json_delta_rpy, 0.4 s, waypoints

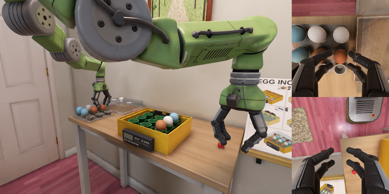R 396 -337 126, 0 0 -100, 0 100 0, 31, tips 18 -24 147, 18 23 147, -18 24 147, -18 -24 147. L 470 462 64, 0 0 -100, 100 5 0, 39, tips 19 27 147, 18 -28 146, -18 -27 146, -18 27 146. Base. Camera -21 -409 320, 71 67 -21, 69 -73 0

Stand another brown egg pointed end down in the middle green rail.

{"right": {"position": {"x": 0.1, "y": 0.1, "z": 0.0}, "thumb": {"thumb_x": 0.0, "thumb_y": 0.5, "thumb_z": -0.2}, "index": {"index_x": 0.0, "index_y": -0.1, "index_z": 0.0}, "middle": {"middle_x": 0.0, "middle_y": -0.5, "middle_z": 0.3}, "ring": {"ring_x": 0.0, "ring_y": 0.6, "ring_z": 0.2}}, "left": {"position": {"x": 0.5, "y": -0.3, "z": -22.4}, "rotation": {"roll": 0.7, "pitch": -0.3, "yaw": 0.0}, "grip": 0.26, "thumb": {"thumb_x": 0.0, "thumb_y": -4.0, "thumb_z": 0.0}, "index": {"index_x": 0.0, "index_y": 5.0, "index_z": 0.0}, "middle": {"middle_x": 0.0, "middle_y": 5.0, "middle_z": 0.0}, "ring": {"ring_x": 0.0, "ring_y": -4.5, "ring_z": 0.0}}, "base": {"forward": 0.1, "left": 0.0, "turn_left": 0.0}}
